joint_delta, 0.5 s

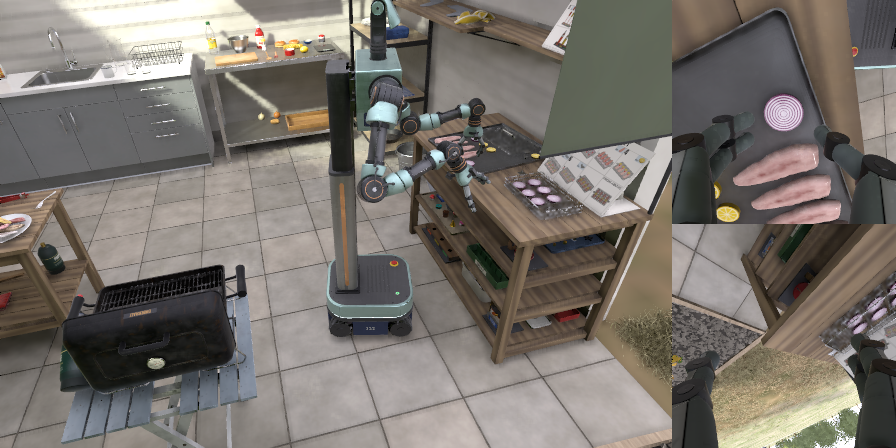R joints -19 33 136 19 -78 -32, 429 -299 961, 57 0 -82, 46 83 32, 126, tips 0 -75 146, 12 74 147, -12 74 147. L joints 20 0 87 0 -107 -6, 521 235 872, 0 0 -100, -100 10 0, 60, tips 0 39 146, 12 -37 146, -12 -38 147. Torso joints 784. Base. Camera -22 -1731 1870, -6 81 -58, 100 4 -6

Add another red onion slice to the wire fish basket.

Rt500500500i500500500m500500500 L490503438507573409501t500500500i500500500m500500500 B500500500
